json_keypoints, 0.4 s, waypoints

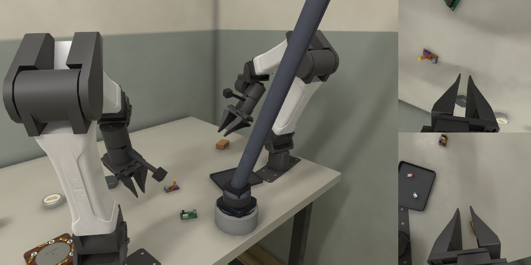R 236 -237 97, 27 50 -82, 94 4 33, 23. L 220 116 42, 19 -23 -95, 6 97 -22, 18. Camera -319 442 443, 65 -66 -37, -72 -69 -2
{"right": {"points": [203.1, -296.5, 195.8, 215.2, -237.6, 89.7, 255.9, -236.0, 104.0]}, "left": {"points": [196.2, 143.4, 156.4, 220.7, 134.6, 37.7, 218.5, 97.8, 46.0]}}

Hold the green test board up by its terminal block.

{"right": {"points": [204.8, -269.9, 201.5, 197.0, -230.1, 86.6, 233.9, -211.2, 98.7]}, "left": {"points": [179.4, 92.6, 172.4, 179.6, 103.3, 51.4, 168.9, 67.2, 54.1]}}
